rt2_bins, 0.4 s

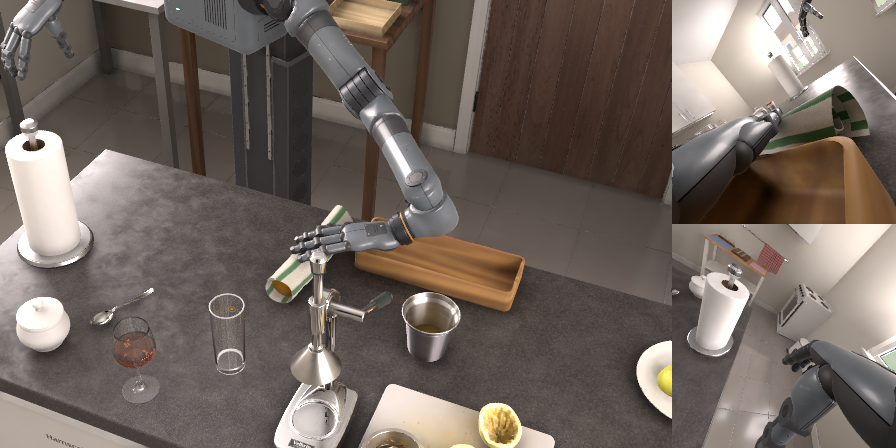R 546 -35 256, 0 0 -100, 99 -11 0, 96, tips 17 -13 122, 29 106 123, 6 107 125, -18 107 121. L 421 637 -2, 28 -32 -91, -67 61 -42, 28, tips 54 -104 74, 33 -143 97, 6 -154 100, -22 -146 94. Camera 1461 1380 1149, -63 -45 -63, -61 79 3

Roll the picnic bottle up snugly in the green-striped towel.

0 128 128 128 128 128 128 0 128 128 128 128 128 128 128 128 128 128 128 128 128 128 131 127 126 128 186 127 128 129 128 128 128 128 129 129 129 130 130
